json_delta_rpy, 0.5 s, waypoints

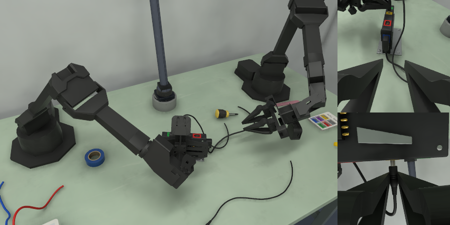R 281 -52 114, -88 41 -24, -42 -91 0, 9. L 339 145 124, -36 -77 -52, -91 41 2, 26. Camera 778 -288 646, -71 28 -64, 36 93 1

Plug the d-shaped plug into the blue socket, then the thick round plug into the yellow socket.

{"right": {"position": {"x": 0.1, "y": 0.0, "z": -2.8}, "rotation": {"roll": 0.1, "pitch": 0.1, "yaw": 0.1}, "grip": 0.00}, "left": {"position": {"x": -0.1, "y": 0.0, "z": 0.1}, "rotation": {"roll": 0.0, "pitch": -0.1, "yaw": 0.0}}}
